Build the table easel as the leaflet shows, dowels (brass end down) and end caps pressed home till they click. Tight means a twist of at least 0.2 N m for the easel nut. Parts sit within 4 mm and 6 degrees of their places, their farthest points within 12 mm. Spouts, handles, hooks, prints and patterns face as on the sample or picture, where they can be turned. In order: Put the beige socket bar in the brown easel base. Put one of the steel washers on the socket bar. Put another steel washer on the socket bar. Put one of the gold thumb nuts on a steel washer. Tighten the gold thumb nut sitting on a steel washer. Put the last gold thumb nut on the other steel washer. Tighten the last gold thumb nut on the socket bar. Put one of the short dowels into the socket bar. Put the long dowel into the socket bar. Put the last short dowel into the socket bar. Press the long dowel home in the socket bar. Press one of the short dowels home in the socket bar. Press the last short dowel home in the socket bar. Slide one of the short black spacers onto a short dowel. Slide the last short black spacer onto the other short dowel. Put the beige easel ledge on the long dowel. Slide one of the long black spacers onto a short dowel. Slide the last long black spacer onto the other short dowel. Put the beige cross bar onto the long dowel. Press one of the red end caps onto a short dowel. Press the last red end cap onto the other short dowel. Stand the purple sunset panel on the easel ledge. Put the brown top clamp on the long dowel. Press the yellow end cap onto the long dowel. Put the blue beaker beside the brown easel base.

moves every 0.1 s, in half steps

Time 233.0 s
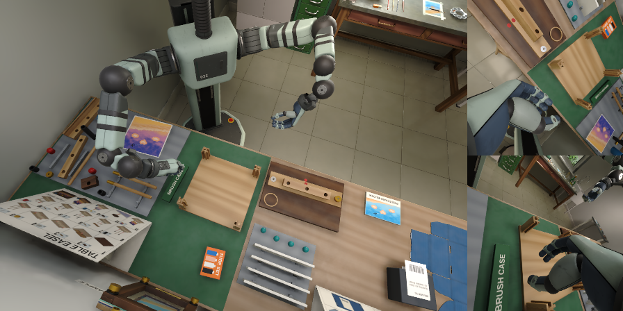C566 R450705324500600500592500538035t512516604i520564605m505564605r492534555e421631369 L548680367404529498472409531019t512477605i518445605m503445605r490444602e595640446

R430508505500536500500
R431508507500536500500
R431508507500536500500
R430508505500536500500
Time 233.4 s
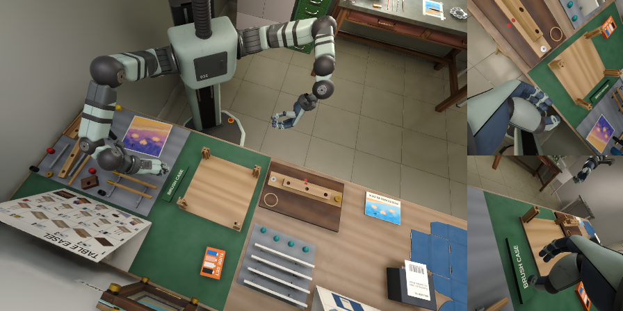C566 R435706325501600500599499513035t512516604i520564605m505564605r492534555e416626374 L548680367404529498472409531019t512477605i518445605m503445605r490444602e595640446

R430508505500536502500
R430508505500536502500
R432506505500536500500
R432506505500536500500
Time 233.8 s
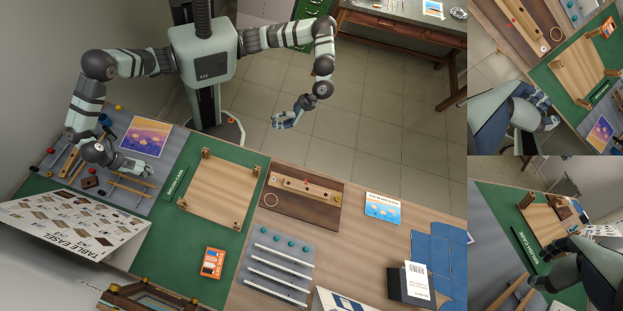C566 R420708326501600500599499486035t512516604i520564605m505564605r492534555e409624378 L548680367404529498472409531019t512477605i518445605m504445605r490444602e595640446

R432508505500536500500
R432508503500536500500
R432508505500536500500
R432508505500536502500
